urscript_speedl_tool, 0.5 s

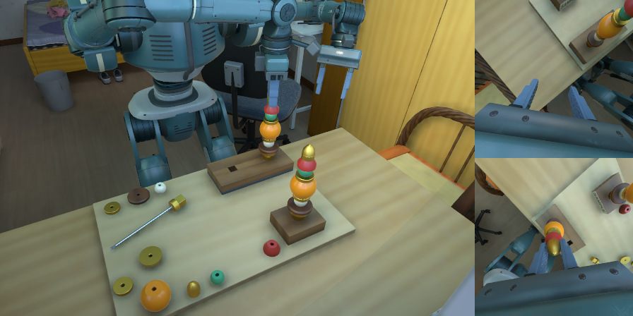R 85 390 734, 0 100 0, 1 0 -100, 25. L 265 435 855, -17 91 -38, -91 0 41, 60. Base. Camera 1404, 0 62 79, 100 0 0

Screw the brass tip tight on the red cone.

speedl(in_tool([0.001, 0.000, 0.000, -0.01, 0.01, 2.08]), a=5) # right
rq_move(255) # right
speedl(in_tool([0.000, 0.000, 0.000, 0.00, 0.00, 0.00]), a=5) # left
rq_move(116) # left
set_base([0.000, 0.000, 0.000])
